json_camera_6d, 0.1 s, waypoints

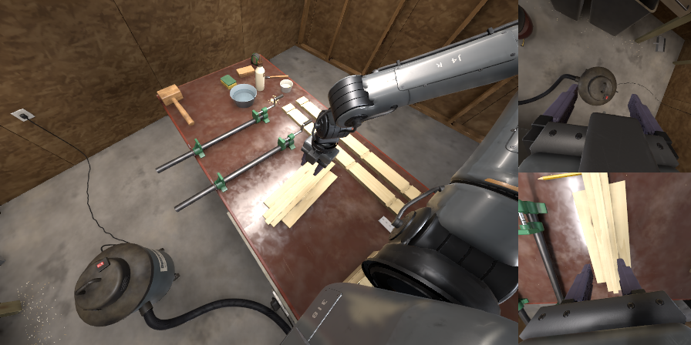R 183 -21 609, 0 47 88, 69 64 -34, 45. L -744 453 283, -40 52 75, -75 -66 5, 94. Base. Camera 725, 0 -47 -88
{"right": {"position": [0.183, -0.021, 0.609], "rotation": [0.723, -0.608, 0.327, 0.691, 0.638, -0.340], "gripper": 0.045}, "left": {"position": [-0.744, 0.453, 0.283], "rotation": [-0.521, 0.544, -0.658, -0.753, -0.656, 0.053], "gripper": 0.094}, "base": [0.000, 0.000, 0.000]}

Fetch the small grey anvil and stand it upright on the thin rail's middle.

{"right": {"position": [0.183, -0.021, 0.609], "rotation": [0.723, -0.608, 0.327, 0.690, 0.638, -0.340], "gripper": 0.045}, "left": {"position": [-0.754, 0.493, 0.239], "rotation": [-0.475, 0.542, -0.694, -0.759, -0.651, 0.012], "gripper": 0.094}, "base": [0.000, 0.000, 0.000]}
